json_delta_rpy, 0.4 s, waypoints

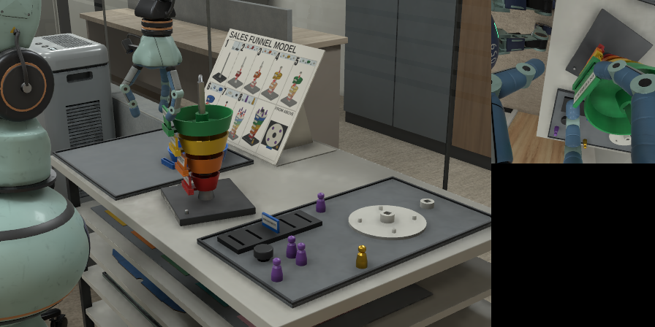R 276 65 1002, -6 2 -100, 96 -26 -6, 59, tips 0 -43 146, 30 17 148, -31 17 148. Base. Camera -327 -1188 1389, 51 79 -34, 83 -55 -3

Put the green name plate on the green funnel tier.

{"arm": {"position": {"x": 0.0, "y": 0.0, "z": -12.0}, "rotation": {"roll": 0.0, "pitch": -0.1, "yaw": 0.0}, "grip": 0.31, "thumb": {"thumb_x": 0.0, "thumb_y": -0.1, "thumb_z": -0.2}, "index": {"index_x": -16.8, "index_y": -1.3, "index_z": -4.2}, "middle": {"middle_x": 16.7, "middle_y": -1.4, "middle_z": -4.1}}}
